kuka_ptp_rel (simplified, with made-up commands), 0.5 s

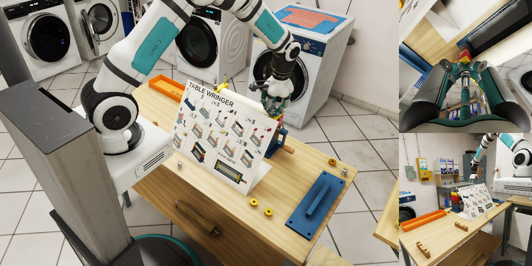R joints 19 38 93 0 48 -19, 607 -187 223, 0 0 -100, 100 0 0, 14, tips 0 -13 146, 13 -4 147, 8 12 147, -10 13 146, -14 -4 147. Torso joints 817. Base. Camera -219 -546 879, 56 50 -67, 66 -75 -1

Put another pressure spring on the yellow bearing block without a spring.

PTP_REL {A1 -0.02, A2 0.80, A3 -0.03, A4 0.00, A5 -0.74, A6 0.02}
GRIP(15.3)
SET_thumb({thumb_x 0.0, thumb_y -13.0, thumb_z 7.0})
SET_index({index_x 12.2, index_y -6.1, index_z 6.5})
SET_middle({middle_x 9.4, middle_y 16.5, middle_z 10.4})
SET_ring({ring_x -7.7, ring_y 13.4, ring_z 7.8})
SET_little({little_x -18.0, little_y -5.1, little_z 10.1})
